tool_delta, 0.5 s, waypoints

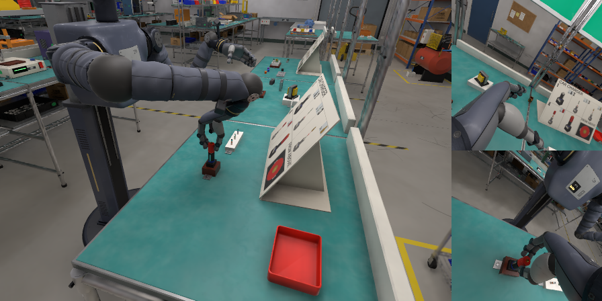R -34 387 675, 0 100 0, -85 0 53, 19, tips 15 29 124, 24 63 125, 6 62 125, -10 43 56, -22 42 51. L 77 238 1181, 21 40 -90, -98 2 -21, 96, tips 15 12 123, 21 -106 124, 4 -106 125, -13 -107 122, -28 -104 102. Base. Camera 1284, 1 51 86, 100 -3 0

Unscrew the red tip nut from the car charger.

R500500500500500618510t500496500i500505500m500506500r500498508l501497508 L500500500 B500500500
